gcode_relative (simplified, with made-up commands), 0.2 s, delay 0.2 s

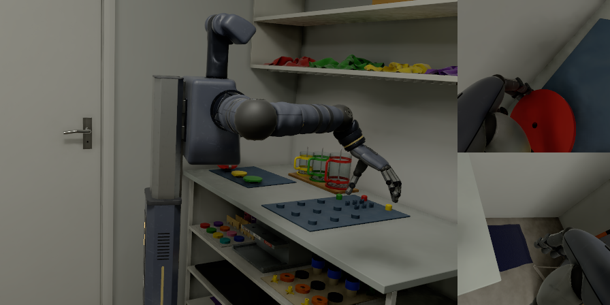R 400 -439 240, -1 0 -100, 87 -50 0, 96, tips 15 -12 123, 21 106 124, 4 106 125, -13 107 122, -28 104 102. L 291 801 46, 0 0 -100, 0 -100 0, 96, tips 16 11 123, 22 -104 124, 4 -103 126, -10 -41 66, -22 -39 59. Base. Camera -263 -1557 565, 23 96 -19, 97 -22 5

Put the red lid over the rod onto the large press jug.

T2 G91 G1 X-0.3 Y0.3 Z42.9 A0.0 B0.0 C0.0 S85.4
